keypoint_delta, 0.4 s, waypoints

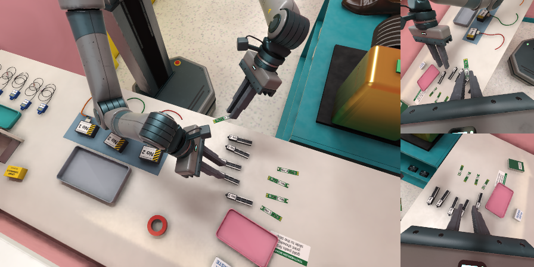R -3 678 179, 52 84 -14, -13 -8 -99, 28. L 42 605 333, -46 82 -34, -29 23 93, 13. Camera 787, -8 91 40, 100 9 0

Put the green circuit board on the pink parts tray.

R457439582492502519522492521 L500500500504497487497503511
